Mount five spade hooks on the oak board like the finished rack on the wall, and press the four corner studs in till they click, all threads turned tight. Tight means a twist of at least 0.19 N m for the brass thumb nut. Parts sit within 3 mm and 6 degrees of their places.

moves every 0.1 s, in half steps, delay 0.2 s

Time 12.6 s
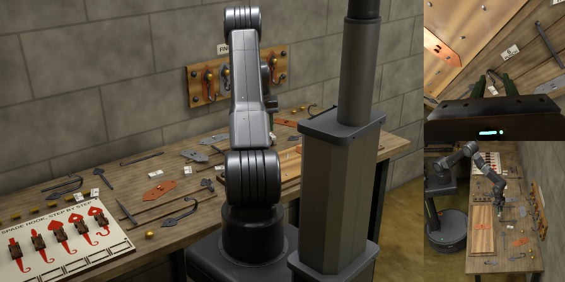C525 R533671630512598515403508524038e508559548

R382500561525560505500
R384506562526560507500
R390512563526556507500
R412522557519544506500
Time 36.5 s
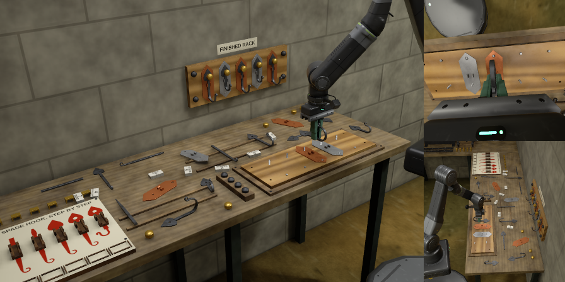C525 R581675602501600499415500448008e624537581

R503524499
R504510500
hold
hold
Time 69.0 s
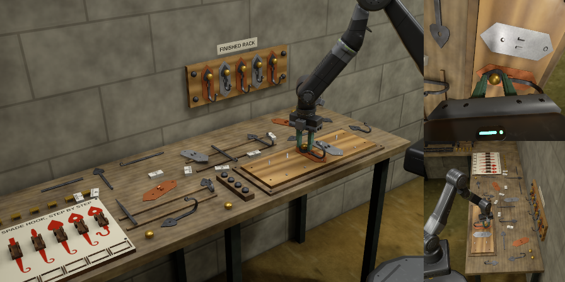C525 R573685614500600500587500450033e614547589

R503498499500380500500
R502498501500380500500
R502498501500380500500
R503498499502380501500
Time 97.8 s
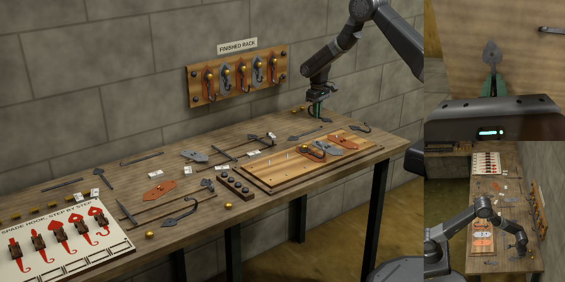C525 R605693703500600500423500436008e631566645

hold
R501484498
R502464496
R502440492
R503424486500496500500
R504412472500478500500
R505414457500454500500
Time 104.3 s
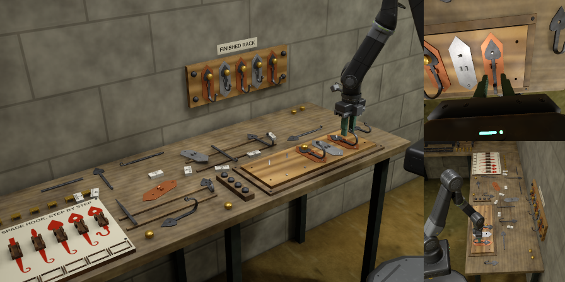C525 R615674625499600501586500550027e640530597

R476482626500552500500
R475492632500560500500
R475496632500560500500
R476498631500560500500
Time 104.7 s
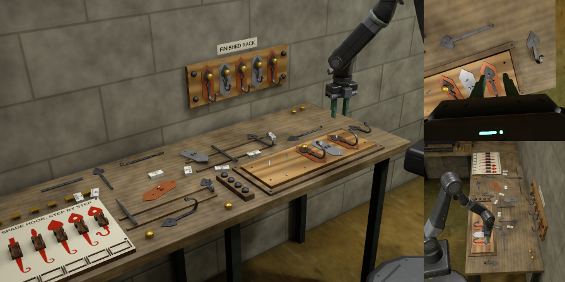C525 R610667649500600500598500520041e641533609

R473500631502560501500
R474500630502560501500
R476498631500560500500
R476500631500562500500
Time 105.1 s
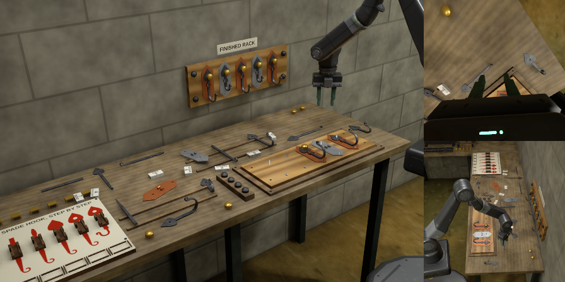C525 R604667678500600500597500475041e637543625

R474506630502560501500
R474518627502560501500
R476530622502558501500
R483546593502546501500
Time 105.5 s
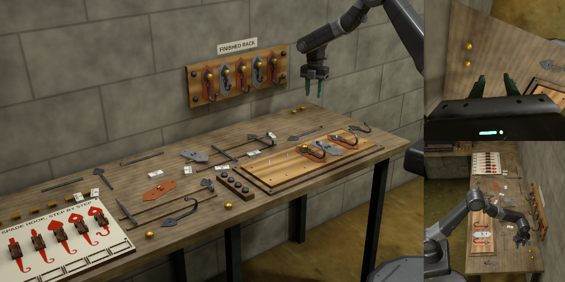C525 R598668707500600500576500434041e633560641

R488556559502530501500
R492548527502516501500
R496534507
R498516499
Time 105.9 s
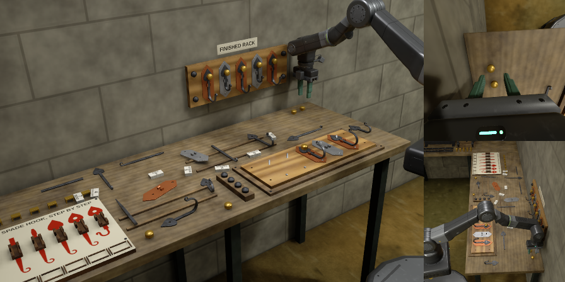C525 R595679725500600500552500415041e630577651

R501504498
hold
hold
hold
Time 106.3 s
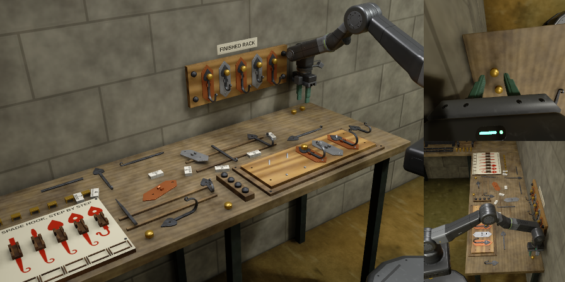C525 R595682725499600500551501414041e630578652

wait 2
R499506497
R497516496
R497528496
R499534497
R499534497499500497500
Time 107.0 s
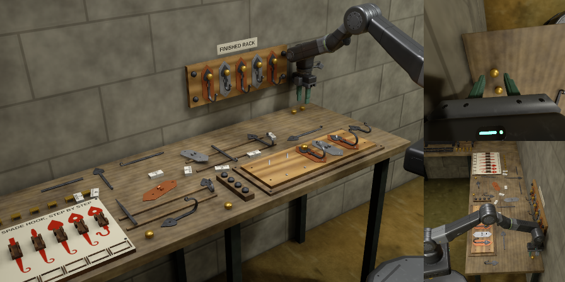C525 R594684725499600500552501414041e629580652

R499526497
R501516498500500500500
R503508499
hold
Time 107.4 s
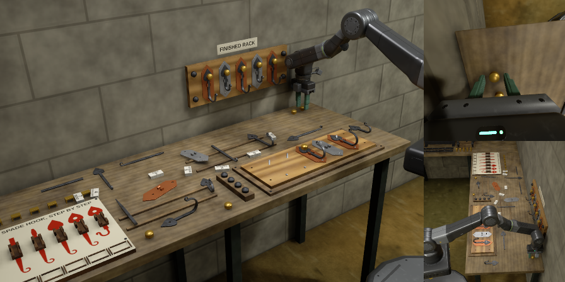C525 R594691725501600500552499414041e628584653

hold
R498498499500500500475
hold
R501498498
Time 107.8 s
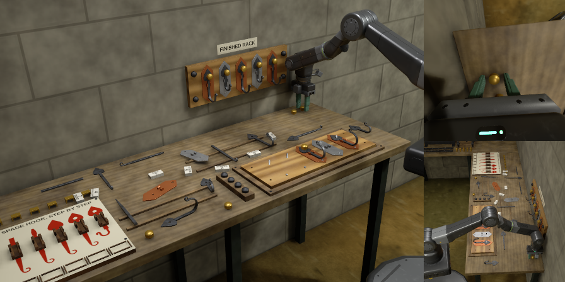C525 R594692725500600500552500414041e628584654

hold
hold
hold
hold
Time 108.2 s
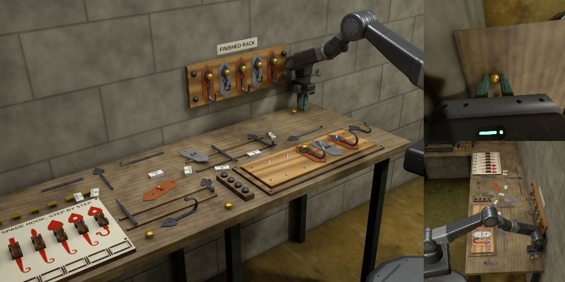C525 R594692725500600500552500414024e628585654

hold
R501482498502500501490
R500464496502498501500
R502434488500490500500
R506412472498478499500
R509404441500460500500
R513416409500444500500
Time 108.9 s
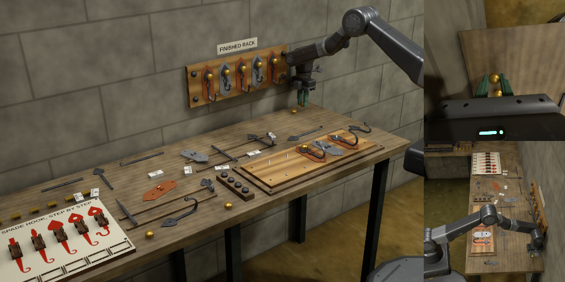C525 R594682723500600500556500417024e630574650

R517440386500436500500
R519464374498434499500
R520484367498434499500
R521494366500436500500
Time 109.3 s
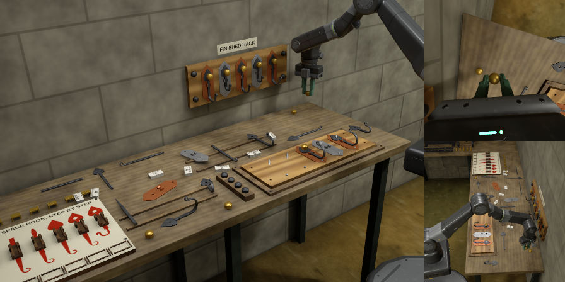C525 R597667703500600500585501447024e634552634

R521498366500436500500
R521498366498434499500
R520500367498434499500
R522506368500434500500
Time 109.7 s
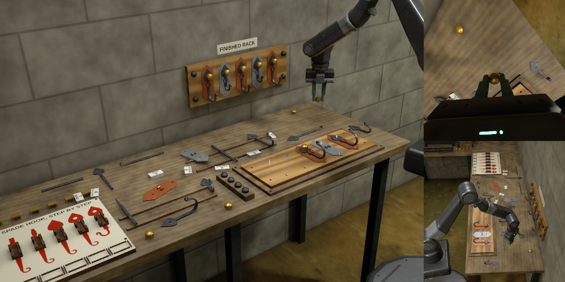C525 R602666674500600501600500494024e638539618

R522516368500436500500
R520528376498438499500
R515544406498452499500
R511554438499468502500
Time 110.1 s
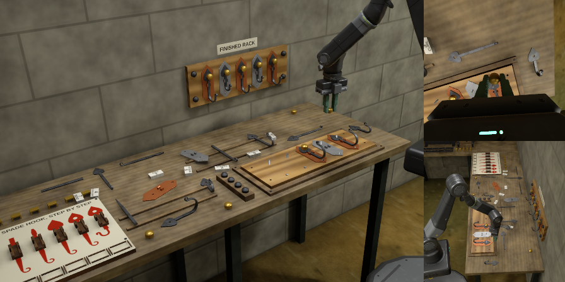C525 R606668646500600501591500542024e638533604

R506548469499484502500
R503532490
R501516498
R503504499500500500500
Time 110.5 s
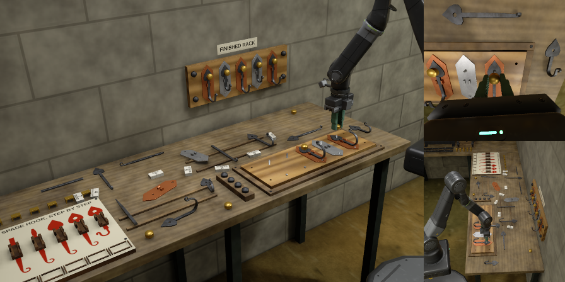C525 R608679634500600500580500560024e632536603

hold
hold
hold
hold
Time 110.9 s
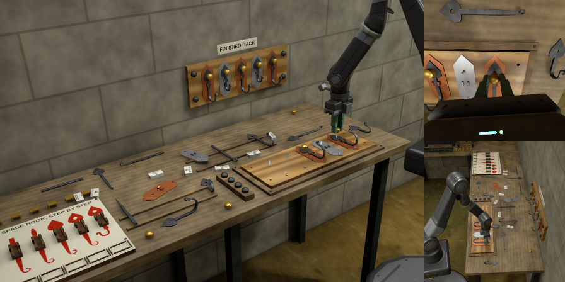C525 R608680634500600500580500560024e631537604

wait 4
R502500501
R502502501
R502506501
R502508501
R502510501
R501510498
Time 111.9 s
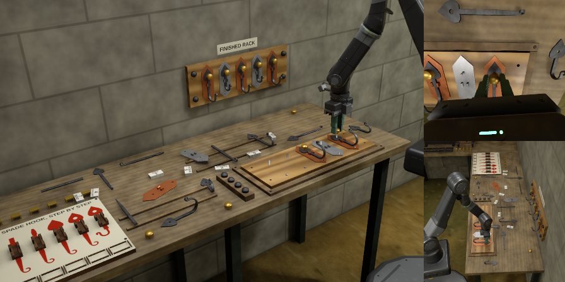C525 R608681635500600500580500560024e630538605

R501510498
R503498499
hold
hold
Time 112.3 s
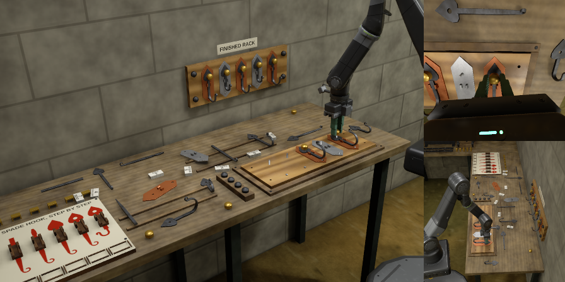C525 R608682635500600500580500560024e629539605

hold
R501498498
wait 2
R501494498
R501488498
R503486499
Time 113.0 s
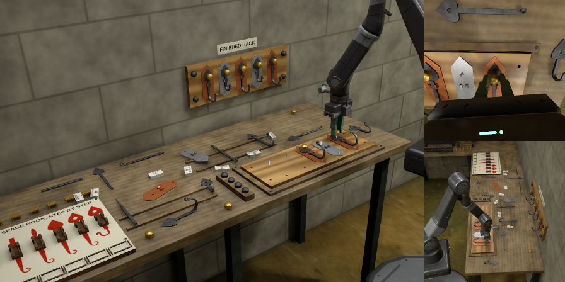C525 R608682635500600500580500560024e629538605

R503488499
R503492499
hold
hold
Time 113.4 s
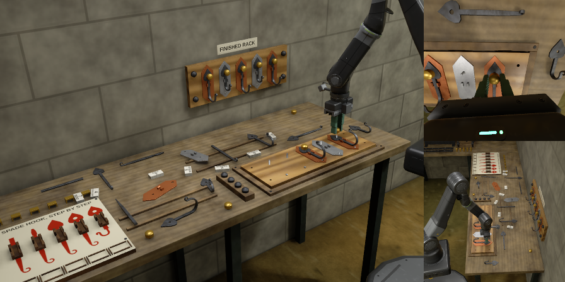C525 R608680635500600500580500560024e631537604

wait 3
R501500498
R501502498
R503506499
R502508501
R502510501
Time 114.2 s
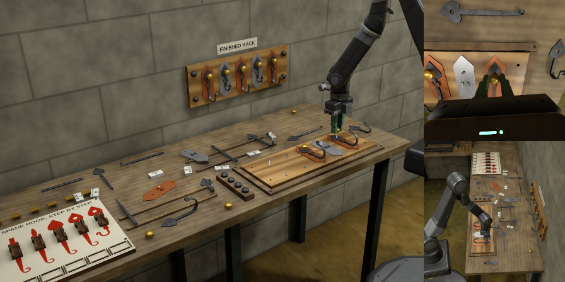C525 R608681635500600500580500560024e631537604

R501510498
R501510498
R501510498
R502508501
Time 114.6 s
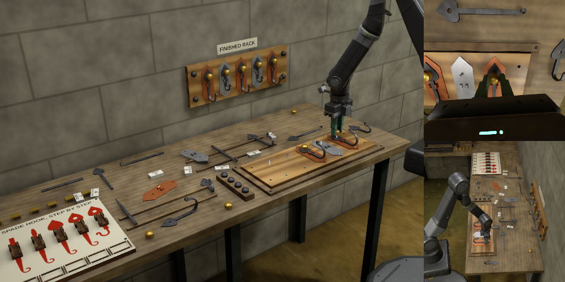C525 R608683635500600500580500560024e629539605

R500502500
R503498499500500500500
R501498498
hold
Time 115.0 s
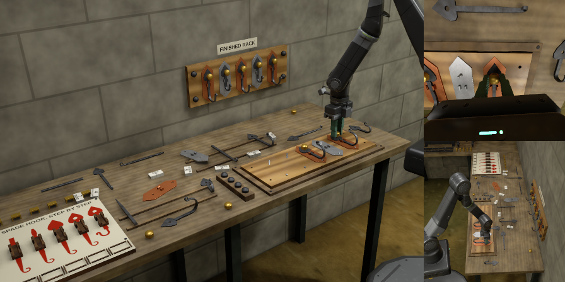C525 R608684635500600500580500560024e628540606

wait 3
R500498500499548502500
R500498500499596502500
R500498500500614500500
R500498500500614500500
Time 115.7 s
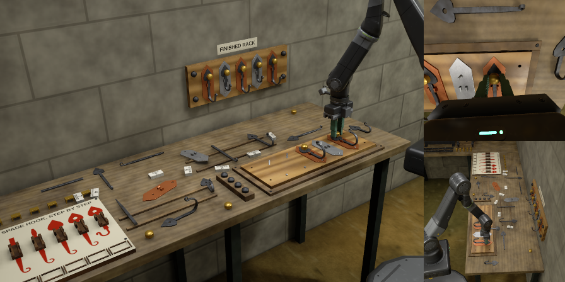C525 R608684635500600500592500539024e628540606

R500498500499614502500
R500498500499616502500
R500498500500616500500
R500498500500616500500
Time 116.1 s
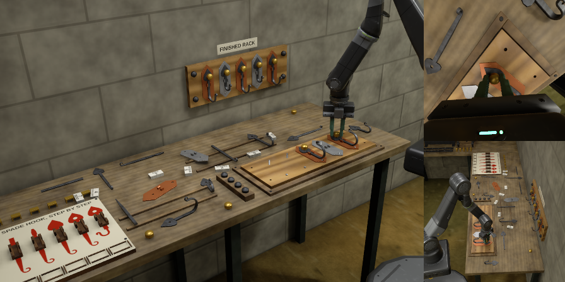C525 R608684635500600499590500456024e628540606

R500498500499616502500
R500498500499616502500
R502498501499614502500
R502498501497614501500
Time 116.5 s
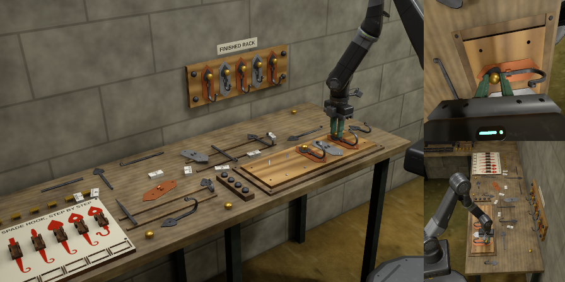C525 R608684635499600500525500403024e628540606

R502498501497616501500
R502500501498616499500
R502500501499616502500
R502500501499616502500
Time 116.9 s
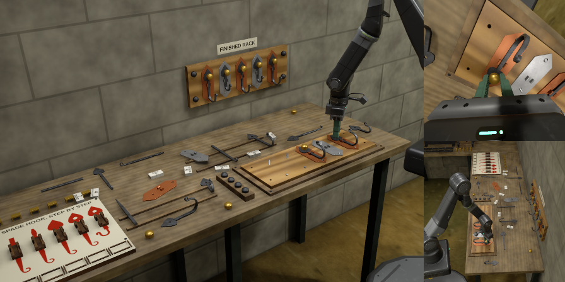C525 R608684635499600500443499418024e628540606

R502500501499616502500
R502500501499616502500
R502500501499616502500
R503500499499614502500
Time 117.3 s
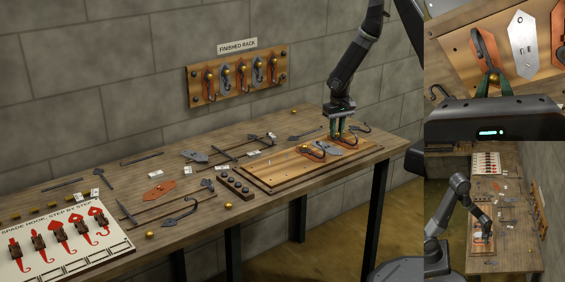C525 R608684635499600501400499491024e628540606

R503500499499614502500
R503500499499616502500
R501500498499616502500
R501500498500616500500
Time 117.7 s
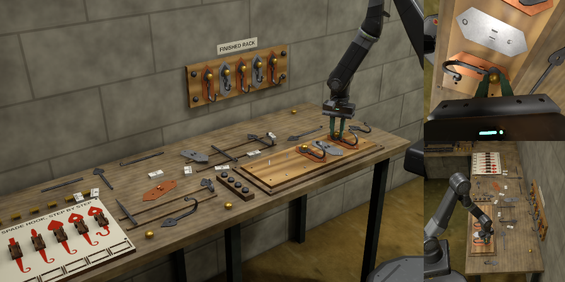C525 R608684635499600501428499569024e628540606

R501500498500616500500
R501500498499608502510
R500500500499568502509
R500500500500524500500
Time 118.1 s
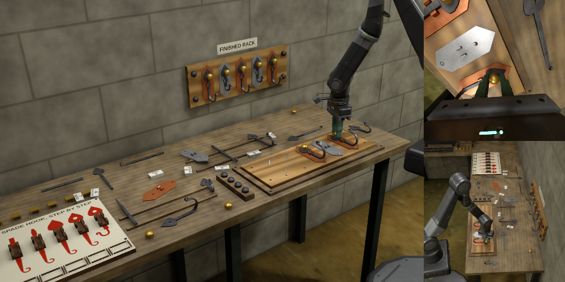C525 R608684635500600501506499600024e628540606

hold
hold
hold
R503498499500492500500
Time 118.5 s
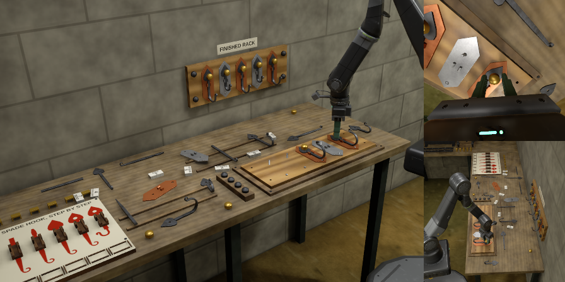C525 R608685635500600501526499597033e628540606

R503498499500450500500
R503498499500406500500
R503500499500384500500
R501500498500380500500
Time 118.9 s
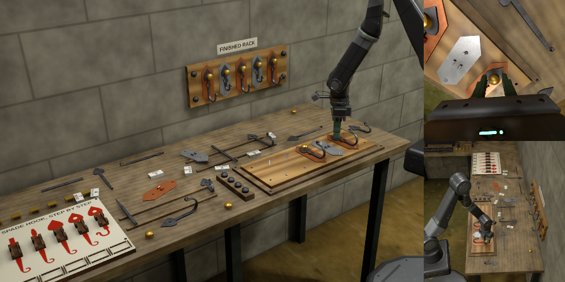C525 R608685635500600501500499600033e628540606

R501498498500380500500
R500498500500380500500
R502498501500380500500
R503500499500380500500
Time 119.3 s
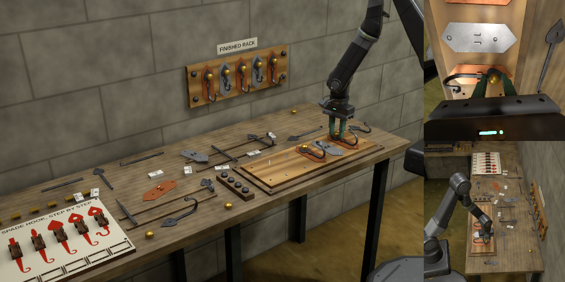C525 R608685635499600500422499563033e628540606

R503500499500380500500
R501498498500380500500
R501498498502380501500
R501498498502380501500
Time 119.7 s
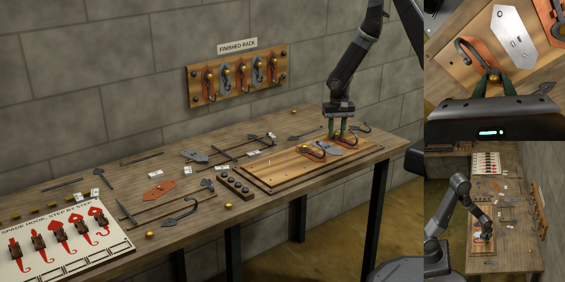C525 R608685635499600500402499479033e628540606

R503498499500382500500
R502498501500382500500
R502500501502380501500
R503500499502380501500
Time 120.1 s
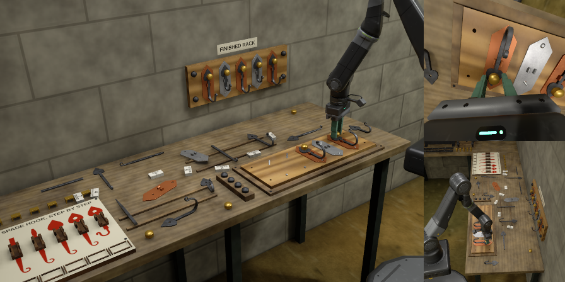C525 R608685635499600500455499411033e628540606

R503498499503380499500
R501498498503380499500
R501498498500380500500
R503500499500380500500
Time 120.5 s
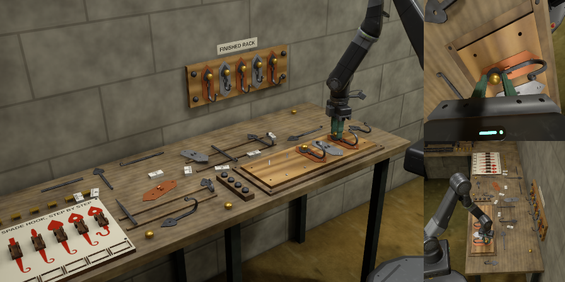C525 R608685635499600500542501409033e628540606

R503500499502380501500
R501498498502380501500
R501498498500380500500
R503498499500380500500
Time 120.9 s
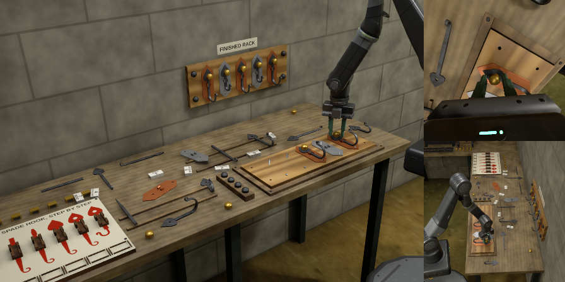C525 R608685635499600500597501476033e628540606

R502500501502380501500
R502498501502388501489
R503498499500430500500
R501498498500476500500
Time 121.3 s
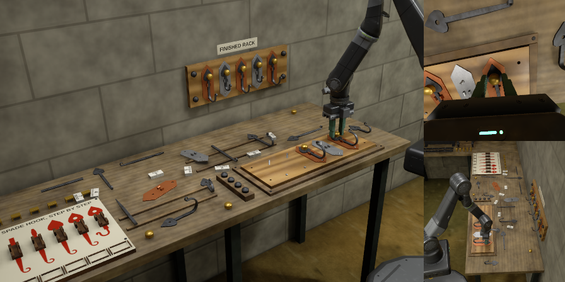C525 R608685635499600500579501561033e628540606

hold
hold
hold
hold
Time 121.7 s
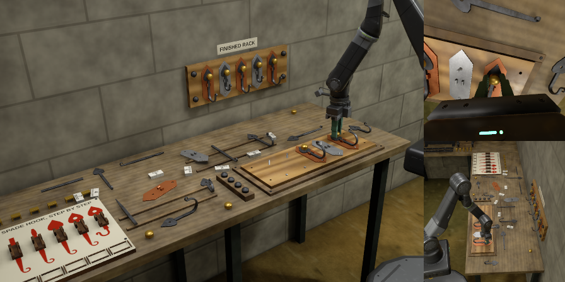C525 R608685635499600500565500576024e628540606

R503500499500500500497
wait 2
R503500499500546500500
R503500499500592500500
R503500499500610500500
R501500498500612500500
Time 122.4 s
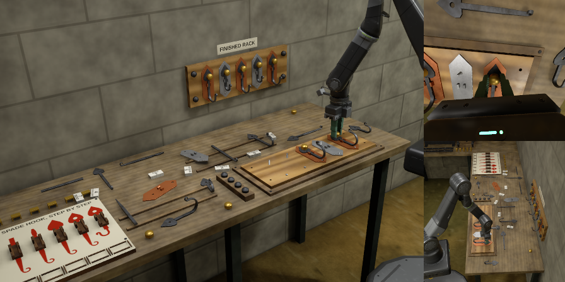C525 R608685635499600500587501550024e628540606

R501500498500612500500
R501500498499612502500
R501500498499612502500
R501500498498612499500
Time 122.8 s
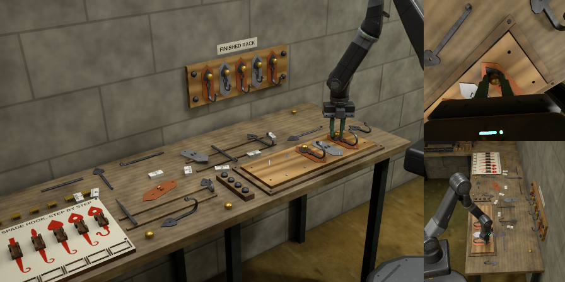C525 R608685635499600500595501469024e628540606

R501500498498610499500
R500500500499612502500
R500500500499612502500
R500500500500612500500
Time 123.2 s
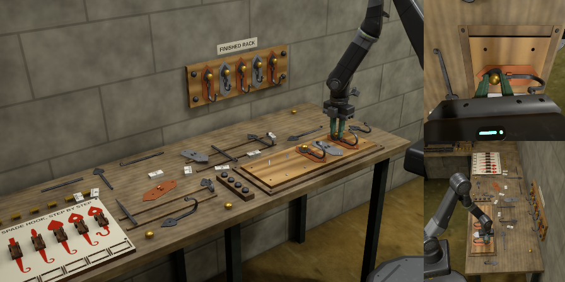C525 R608685635499600500541500409024e628540606

R500500500500612500500
R500500500499612502500
R500500500499612502500
R500500500500610500500
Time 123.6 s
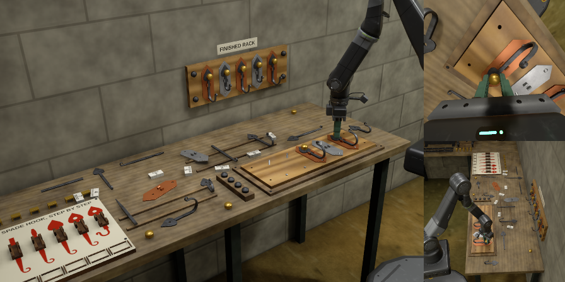C525 R608685635499600500460500408024e628540606

R500500500500610500500
R500500500499612502500
R500500500499612502500
R500500500499612502500
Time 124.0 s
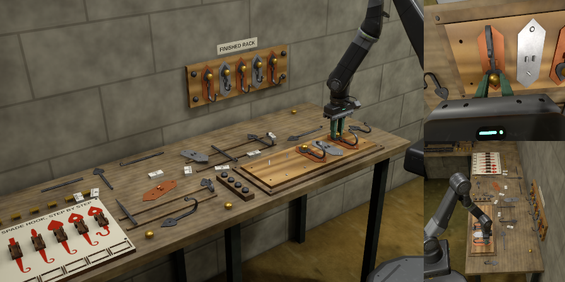C525 R608685635499600500405500468024e628540606

R502500501500612500500
R502500501500612500500
R502500501499612502500
R502500501499612502500
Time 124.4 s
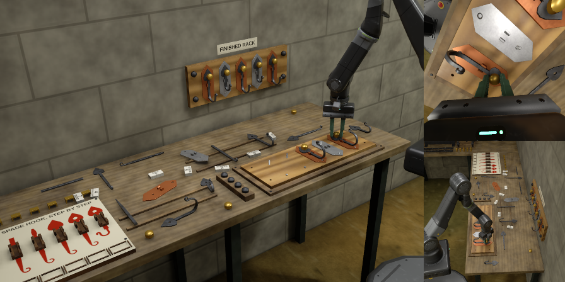C525 R608685635500600500413500549024e628540606

R502500501500612500500
R502500501500610500500
R502500501500610500500
R502500501499604502508
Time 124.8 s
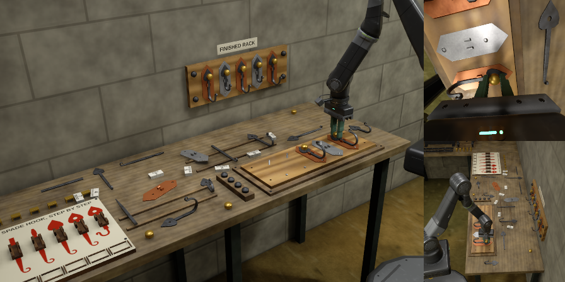C525 R608685635500600500478500597024e628540606

R502500501499566502500
R502500501500524500500
hold
hold
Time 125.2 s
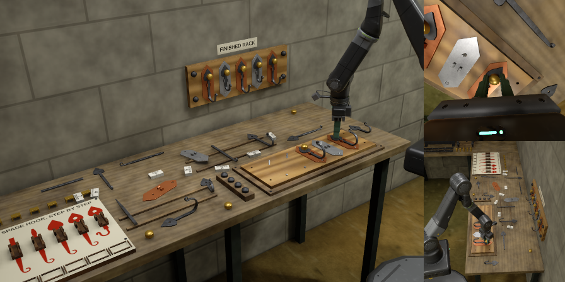C525 R608685635499600500528500596024e628540606

hold
hold
hold
hold
hold
